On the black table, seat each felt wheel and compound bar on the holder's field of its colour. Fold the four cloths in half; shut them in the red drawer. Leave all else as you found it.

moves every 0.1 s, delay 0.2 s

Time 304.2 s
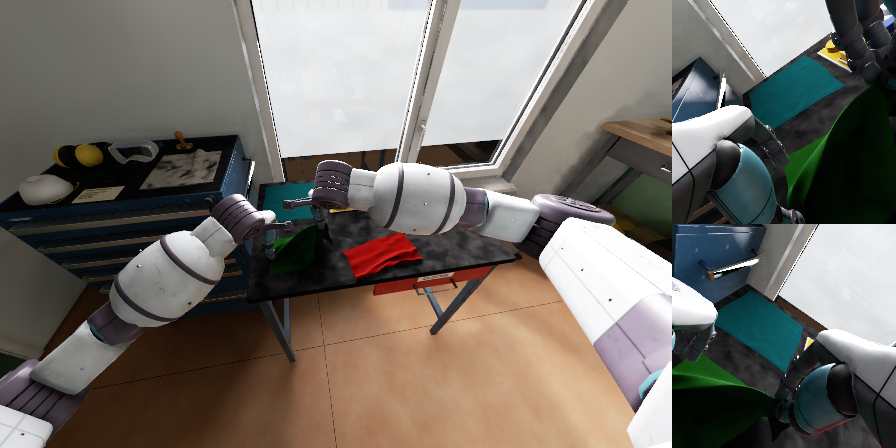C545 R487620374500600499482501598000t522558651i530576653m506570654e606575327 L447636368500600499517499401059t521482653i530403655m506403654e374612261 E490545

L500512500
L500511500
L501512499
L501511500
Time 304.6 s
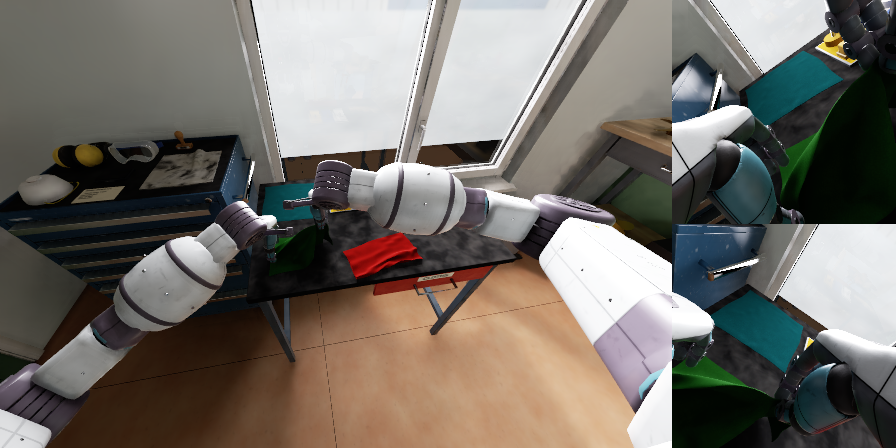C545 R487620374500600499482501598000t522558651i530576653m506570654e606575327 L447640368500600500517500402059t521482653i530403655m506403654e374613260 E490545

L501509501
L500507500
L500504500
L500502500
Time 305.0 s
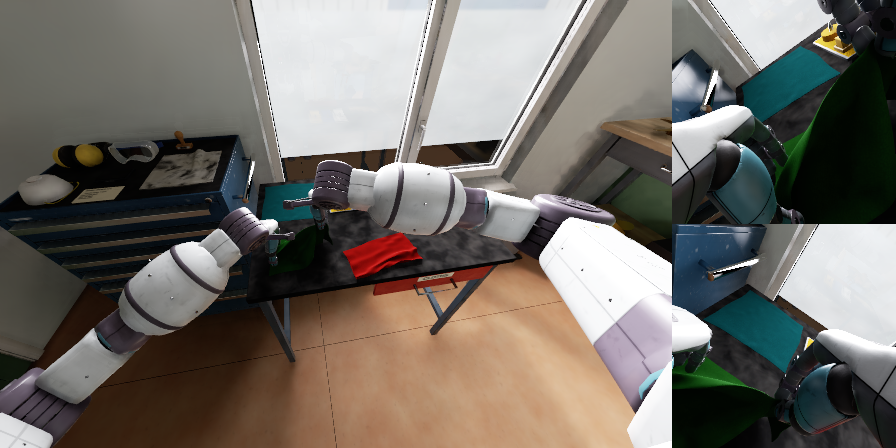C545 R487620374500600499482501598000t522558651i530576653m506570654e606575327 L447645368500600499517499401059t521482653i530403655m506403654e375614258 E490545

L500501500
hold
hold
hold
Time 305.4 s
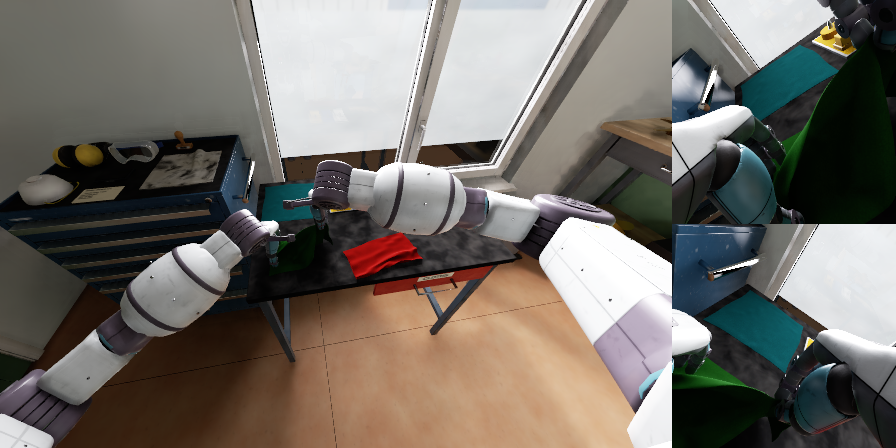C545 R487620374500600499482501598000t522558651i530576653m506570654e606575327 L447646368500600499517500401059t521482653i530403655m506403654e375615258 E490545

Lt500496500i500504500m500503500
Lt500494500i500505500m500505500
Li500506500m500505500
Lt500495500i500506500m500505500
Lt500496500i500506500m500505500
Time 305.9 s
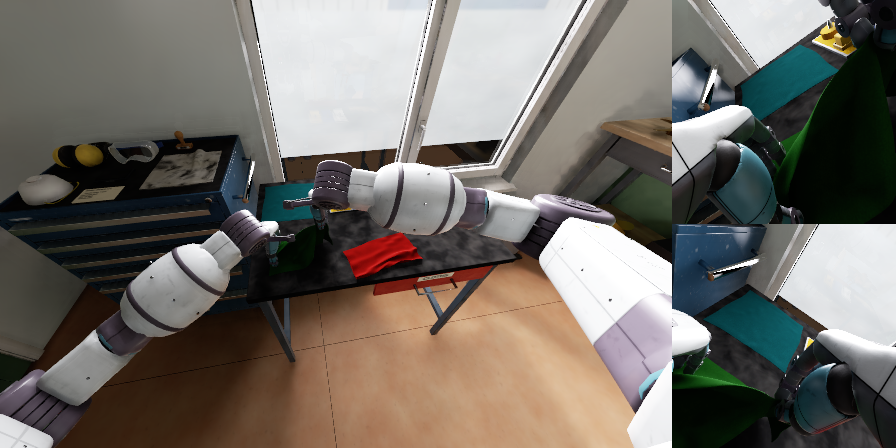C545 R487620374500600499482501598000t522558651i530576653m506570654e606575327 L447646368500600500517500401051t521478653i530406655m506406654e375615258 E490545

Lt500496500i500506500m500505500
Lt500496500i500506500m500505500
Lt500496500i500506500m500505500
Lt500496500i500506500m500505500
